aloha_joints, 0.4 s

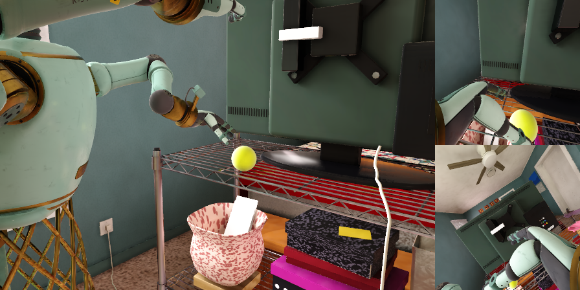R joints 134 78 73 120 -24 -29 41, 351 -94 774, -18 98 -12, 98 18 7, 81, tips 13 -10 103, 18 89 104, 3 90 105. L joints 109 49 57 138 31 104 3, 432 219 527, 76 -13 -64, -24 -97 -8, 81, tips 13 10 103, 18 -89 104, 3 -89 105. Torso joints 704. Camera 332 -639 682, 8 98 -20, 100 -8 0
[1.896, 0.857, 0.995, 2.415, 0.544, 1.809, 0.045, 1.00, 0.013, 0.010, 0.103, 0.018, -0.089, 0.104, 0.003, -0.089, 0.105, 2.333, 1.361, 1.275, 2.086, -0.425, -0.498, 0.709, 1.00, 0.013, -0.010, 0.103, 0.018, 0.089, 0.104, 0.003, 0.090, 0.105, 0.704]

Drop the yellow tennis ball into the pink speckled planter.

[1.874, 0.851, 0.980, 2.417, 0.520, 1.802, 0.064, 1.00, 0.013, 0.010, 0.103, 0.018, -0.089, 0.104, 0.003, -0.089, 0.105, 2.332, 1.361, 1.276, 2.086, -0.423, -0.498, 0.707, 1.00, 0.013, -0.010, 0.103, 0.018, 0.089, 0.104, 0.003, 0.090, 0.105, 0.704]
